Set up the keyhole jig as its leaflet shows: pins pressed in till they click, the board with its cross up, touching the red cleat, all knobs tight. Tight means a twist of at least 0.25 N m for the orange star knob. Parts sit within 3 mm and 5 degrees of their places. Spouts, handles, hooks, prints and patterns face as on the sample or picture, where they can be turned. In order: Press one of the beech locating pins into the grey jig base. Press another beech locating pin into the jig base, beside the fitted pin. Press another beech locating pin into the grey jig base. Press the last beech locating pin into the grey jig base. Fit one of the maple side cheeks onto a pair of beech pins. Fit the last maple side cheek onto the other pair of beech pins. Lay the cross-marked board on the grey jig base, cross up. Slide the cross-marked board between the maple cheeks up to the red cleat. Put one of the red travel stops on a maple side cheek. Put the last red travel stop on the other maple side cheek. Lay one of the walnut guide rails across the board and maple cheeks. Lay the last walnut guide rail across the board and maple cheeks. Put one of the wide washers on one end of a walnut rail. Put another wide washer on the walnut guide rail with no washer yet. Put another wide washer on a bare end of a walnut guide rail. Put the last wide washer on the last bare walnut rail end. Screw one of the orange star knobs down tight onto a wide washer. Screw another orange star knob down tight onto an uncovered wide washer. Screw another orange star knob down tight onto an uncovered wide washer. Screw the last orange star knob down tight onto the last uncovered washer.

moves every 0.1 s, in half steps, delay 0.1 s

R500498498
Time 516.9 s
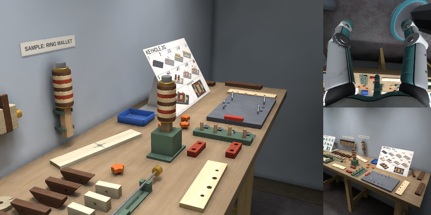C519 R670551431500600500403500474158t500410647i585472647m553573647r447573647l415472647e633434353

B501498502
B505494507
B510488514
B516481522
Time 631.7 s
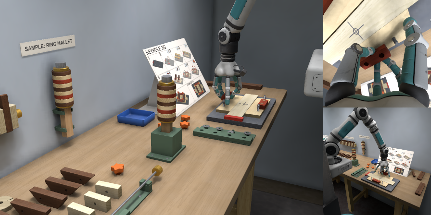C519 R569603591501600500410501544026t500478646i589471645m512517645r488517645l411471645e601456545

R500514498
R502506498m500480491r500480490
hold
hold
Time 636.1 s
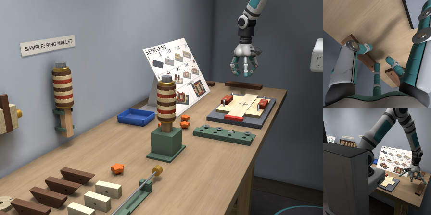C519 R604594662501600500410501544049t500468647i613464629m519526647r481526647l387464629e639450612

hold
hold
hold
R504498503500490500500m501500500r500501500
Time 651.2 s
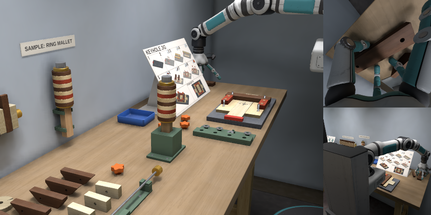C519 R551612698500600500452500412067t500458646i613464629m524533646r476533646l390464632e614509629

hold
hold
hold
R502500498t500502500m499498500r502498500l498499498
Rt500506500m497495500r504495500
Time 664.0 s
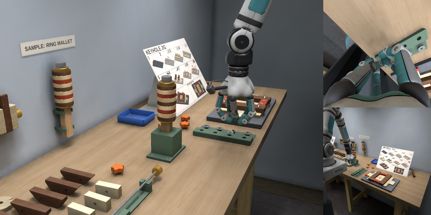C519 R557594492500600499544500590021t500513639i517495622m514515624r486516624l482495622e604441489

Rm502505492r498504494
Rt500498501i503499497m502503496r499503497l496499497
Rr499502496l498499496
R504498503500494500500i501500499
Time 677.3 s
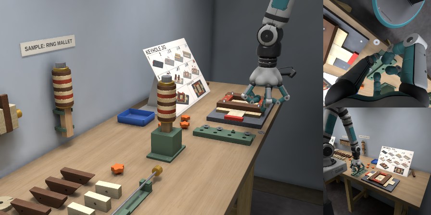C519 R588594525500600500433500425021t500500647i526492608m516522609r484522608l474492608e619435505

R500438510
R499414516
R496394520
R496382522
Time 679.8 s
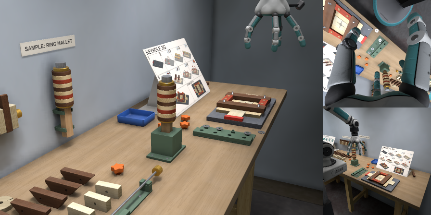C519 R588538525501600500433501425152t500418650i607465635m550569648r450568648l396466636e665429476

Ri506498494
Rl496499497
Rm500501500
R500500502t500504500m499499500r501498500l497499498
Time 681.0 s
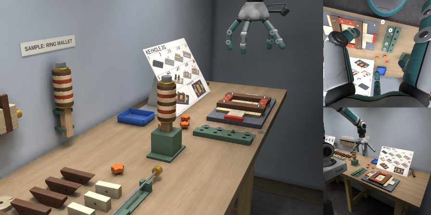C519 R577547539501600500403501474121t500430647i612463629m540555647r460555647l387463629e645428489

R525608477500532502500t500507500m493491500r507491500
R531612470500528500500t500508500m493491500r507491500
R531614468500528500500t500508500m493491500r507491500
R531614468502528502500t500508500m493491500r507490500
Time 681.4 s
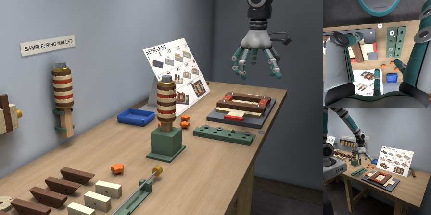C519 R583571533501600500400501497097t500439647i612463629m532544647r468544647l387463629e635429496

R531612470502528502500t500508500m493490498r507490498
R528608471500526500500t500508500m493490494r507490494
R523592476500522500500t500509500m494490490r507491490
R518574481500516500500t500510499m494491488r506491488
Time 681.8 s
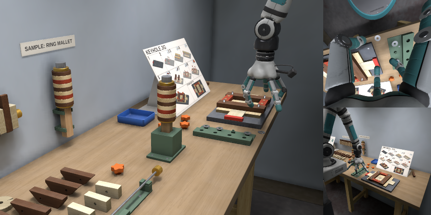C519 R588594527500600500401500516069t500449647i612463629m523531641r478531641l387463629e618436507

R513548488500508502500t500511495m494492492r506492492
R507528495500504502500t500511492m494492496r506492496
R504512499t500511489m498497499r502497499
R504506501t500510490m498497499r502497499
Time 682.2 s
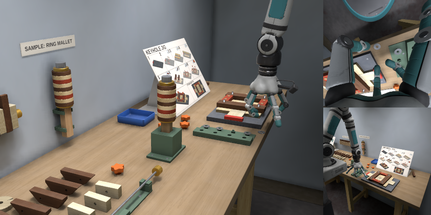C519 R589602525500600500402500520045t500464638i612463629m516522633r484522633l387463629e611441511

Rt500510494
R502500500t500505500
Rt500497503i499501502m498497499r502497499l502500502
Rt500495500i501500500m499499500r501499500l500499500
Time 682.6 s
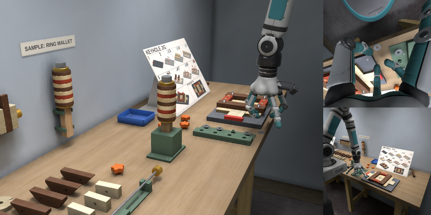C519 R590602525500600500402500520038t500471635i613463629m515521632r485521632l387463629e611441511

Rt500500498l500500499
R502506500t500506498
R502518500t500503498i499500501m501501499r499501499l500500499
R502536500t500505498i496501503m498497499r502498499l501500501
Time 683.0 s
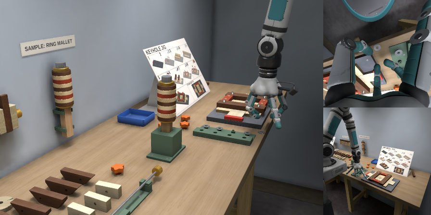C519 R590603525500600500402500520036t500472633i613464629m515520632r486520632l390464632e610441512

R500550502t500501500i499500500m500500501r500500501l496499497
R502554502t500502500i499500500m499499500r501499500l497499497
R502546500t500500501i503499498m501501501r499501501l496499496
R502532500500500500500l496499496
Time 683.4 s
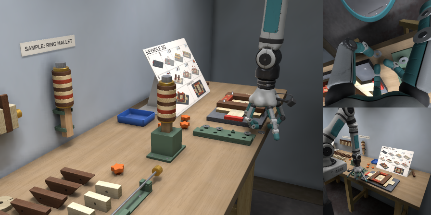C519 R589615525500600500402500520033t500475632i611464630m514519632r486520632l391464632e600451519

R502516498l496499496
R502506500l497499497
hold
hold
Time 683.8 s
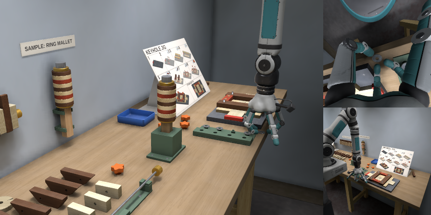C519 R589617525500600500402500520034t500474633i613463629m515520633r485520633l390464632e598453520

Rm499500500
Rt500504500m497497500r502497500
Rt500505500m497496500r503496500
Rt500505500m497496500r503496500
Rt500505500m497496500r503496500
Rt500505500m497496500r503496500
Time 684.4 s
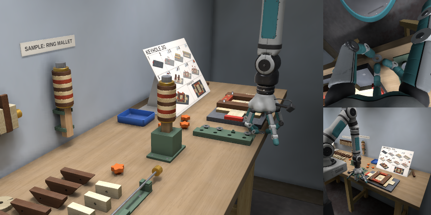C519 R589617525500600500402500520025t500480633i613463629m512516633r488516633l390464632e598453520

Rt500505500m497496500r503496500
Rt500500499m500499500r503496500
Rt500502498i499500501m499498498r501498498
Rt500504497i496501504m498497497r502497497l501500500
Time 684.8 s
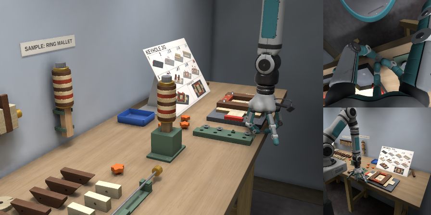C519 R589617525500600500402500520019t500482633i613463629m510514633r490514634l390464632e598453520

Ri494502505l503501503
R502496498t500504498i493502506m498498498r501498498l504501503
R502488500i494502505m498497498l503501503
R507472507t500504497i494502505l504501503
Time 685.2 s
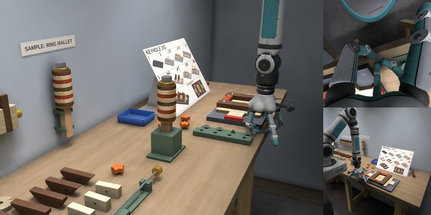C519 R589617525500600500402500520019t500482633i607465635m510514633r490514633l394465635e598452520

R515456517500498500500i495502504l505502504
R530446535500494500500i497501502
R543442558500492500500
R558444577500492500500
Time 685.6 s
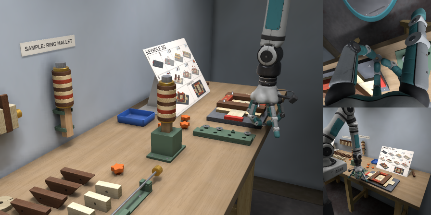C519 R593607531500600500402500517019t500482633i601467639m510514633r490514633l399467639e611444519

R568450589500490500500i498501502
R566458597500488500500
R557466603500488498500
R541476610500488498500i501500499
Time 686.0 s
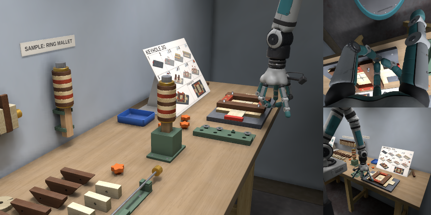C519 R606597550499600499400499510019t500482633i600468640m510514633r490514633l399467639e627439522

R525484617502486498500
R512492623502486498500
R506498622500488498500i498500501
R503504607500490498500
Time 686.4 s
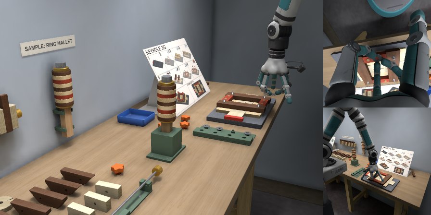C519 R611594575500600500400500500019t500482633i601468639m510514633r490514633l399467640e630443532

R502506582502492500500i497501502
R502510551502494500500
R501512525
R501514506
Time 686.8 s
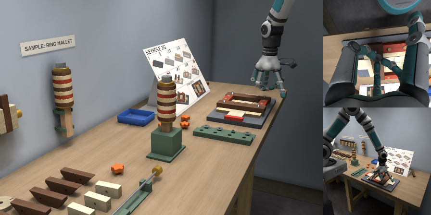C519 R611597591500600499400500494019t500482633i598468641m510514633r490514633l399467640e630449540

R500512500
R500510498
R500508498
hold
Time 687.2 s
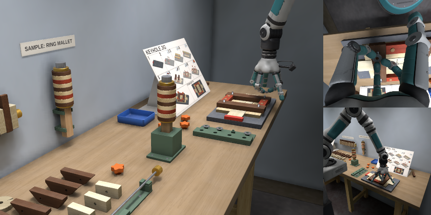C519 R611599591500600500400500494019t500482633i597468641m510514633r490514633l399467640e629450541

hold
hold
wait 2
R501498496
Ri499500500m499496497
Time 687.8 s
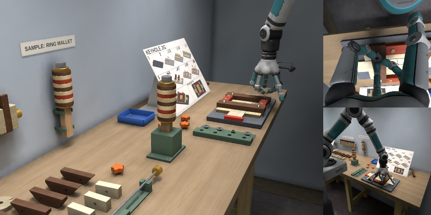C519 R611600591500600500400500494019t500482633i597468641m510514633r490514633l399467640e629450541

hold
Ri498500501
Ri497501501
hold
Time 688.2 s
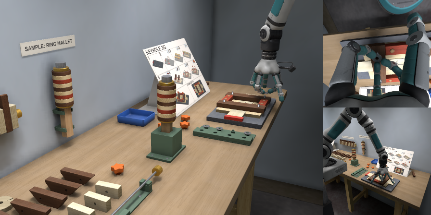C519 R611600591500600500400500494019t500482633i594469643m510514633r490514633l399467640e629450541

R500502498
R500506498
R502512498
R502514500
R500512500
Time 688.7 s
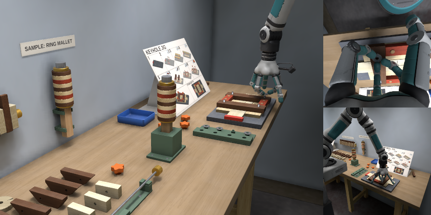C519 R611602591500600500400500494019t500482633i593470643m510514633r490514633l399467640e629452543

R500508498
hold
hold
Rm498497498
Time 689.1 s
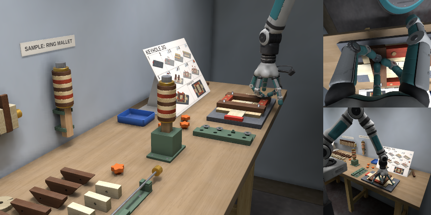C519 R611603591500600500400500494019t500482633i593470643m511513633r490514633l399467640e628453543

R502502498t500502498m499499499r501499499
R502504498t500499500m500501500r500501500
R500504498
R500502498m501501500r499501500
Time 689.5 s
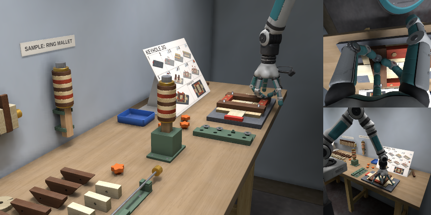C519 R611604591500600500400500494020t500482633i593470643m511514633r490515633l399467640e628453544

Rt500497500i506498497m502502500r498502500l497499497
Rt500494500i511497494m503505500r496505500l493498494
R500492498t500494500i512496492m503505500l492497493
R497484495500502500500i512496491m502504500l491497493
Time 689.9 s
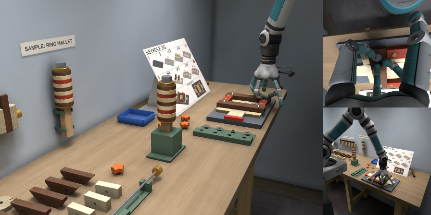C519 R611604591500600500400500494030t500476633i602467638m514518632r486518633l394466635e628453544

R485476485500508500500i509497492r499502500l494498495
R468472469500516500500i507498495l496499497
R441480447500526500500
R420490431500534500500l498499498
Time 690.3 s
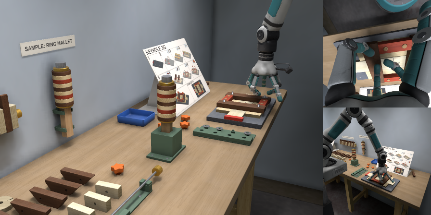C519 R603600585500600500400500506034t500475633i612464630m515520633r486520633l389464631e625449538

R410498422500540500500
R404502419500544502500
R403506417500546502500
R403508415500544502500
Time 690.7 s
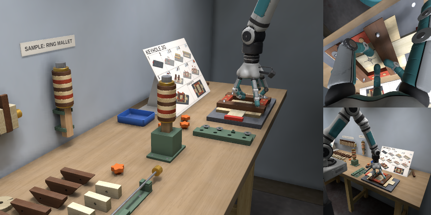C519 R583600568501600500407500537034t500475633i612464629m515520633r485520633l387463629e614448530

R403508415500544502500
R403506417500544502500
R403506417500546502500
R403506417498546502500
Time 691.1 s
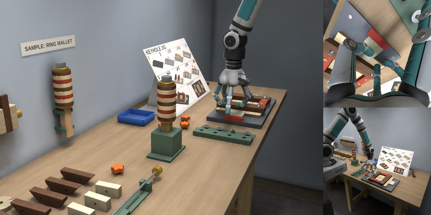C519 R562602550501600501424500565034t500475633i612464630m515520633r485520633l387463629e602450520

R408510420498542502500
R414516430500538502500
R434530444500530502500
R455538462498522502500
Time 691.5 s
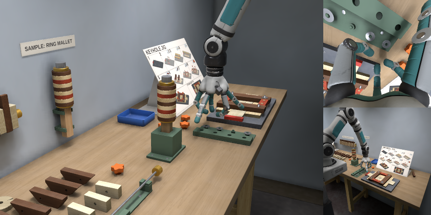C519 R544606534501600501445500584034t500475633i612464630m515520633r485520633l387463629e591456513

R479540482
R495534497500504502500
R502522500
R502510500
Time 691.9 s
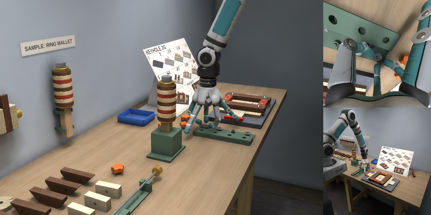C519 R541613532500600500450500586034t500475633i612464630m515520633r485520633l387463629e586461513

R502502500
hold
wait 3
R504500503
hold
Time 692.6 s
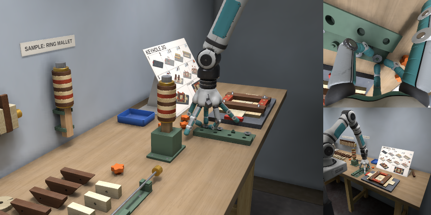C519 R541614532500600500450500586034t500475633i612464630m515520633r485520633l387463629e586462513

R504498503
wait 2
Rt500502500m499499500r501498500
Rt500505500m497496500r503496500
Rt500505500r503496500
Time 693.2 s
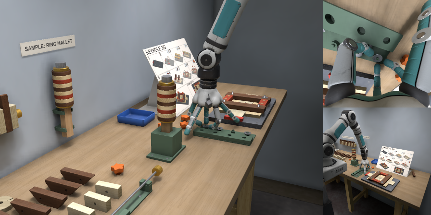C519 R541614532500600500450500586032t500476633i612464630m514519633r486519633l387463629e586461513

Rt500505500m497496500r503496500
Rt500505500m497496500r503496500
Rt500505500m497496500r503496500
Rt500505500m497496500r503496500
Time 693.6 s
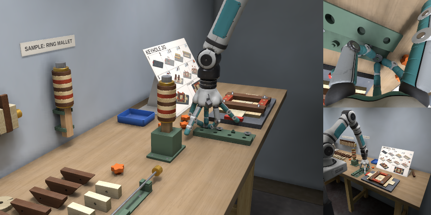C519 R541614532500600500450500586020t500482633i612464630m511515633r490515633l387463629e586461513

Rt500501499m499499499r501499499
Rt500503497i498500501m498497497r502497497l501501501
Rt500504496i494502505r502496496l505502504
Ri494502505l507502506
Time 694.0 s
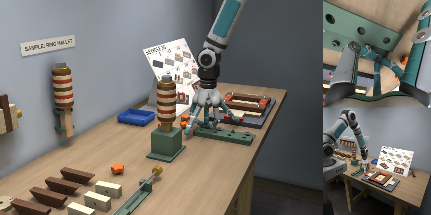C519 R541614532500600500450500586019t500483633i611464631m511514633r490514633l388464630e586461513

R502492500t500503498i494502505r502497498l505502505
R504482501i494502505m498498498l501500501
R515464507500498500500i494502504
R532448515i495502504
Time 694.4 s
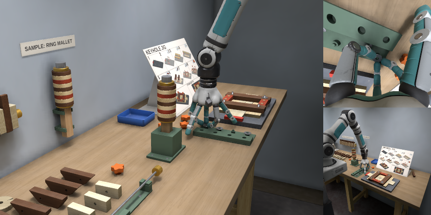C519 R541611532500600500449500586019t500483633i604466637m511514633r490514633l395466637e588459513

R555442530500496500500
R579444543500494500500
R598452552500492500500
R609458557500492500500
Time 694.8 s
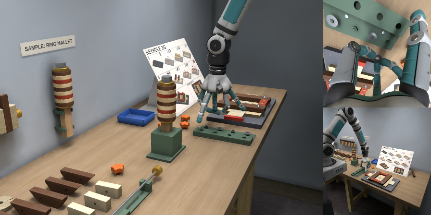C519 R554600540500600500446500584019t500483633i600468640m511515633r490514633l395466636e601448515

R611462557500492498500i499500500m498497498r502497497
R611466557500490498500t500504497i498500501l502501501
R611480557500490498500i497501502l502501502
R607494556500492498500i496501502l502501501
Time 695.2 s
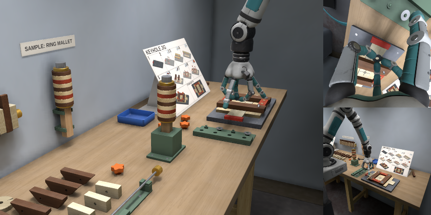C519 R578592552500600500440500580019t500483633i598468640m511514633r490514633l397466637e617441518

R590510547500494498500m497497498l504501503
R568522536500494498500
R541524521i499501501l504501503
R520522510l501500500
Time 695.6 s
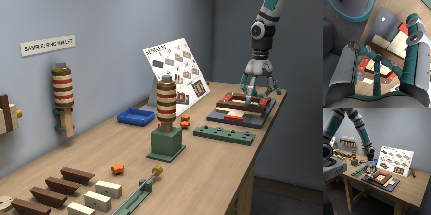C519 R595595561500600499437500578019t500483633i594469642m510514633r490514633l400467640e622442525

R507518504t500503498m498498498r502497498l499500499
R502514502i502499499
R500510498i503499498l501500500
R502506498i504498497l501500500
